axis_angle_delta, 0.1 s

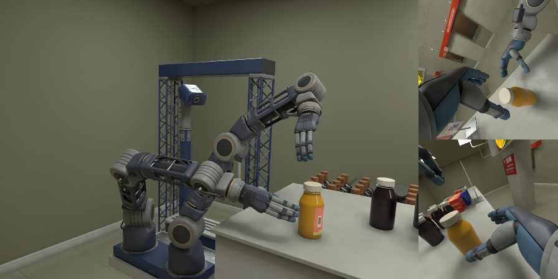R 307 557 1530, -76 57 -33, 60 80 0, 81, tips 13 -10 103, 18 89 104, 3 89 105, -11 90 102. L 229 577 1649, 1 19 -98, -99 -11 -3, 79, tips 13 6 104, 17 -86 105, 4 -85 105, -10 -86 102. Camera 1045 847 1794, -80 -59 -13, -59 80 2

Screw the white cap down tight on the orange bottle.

done
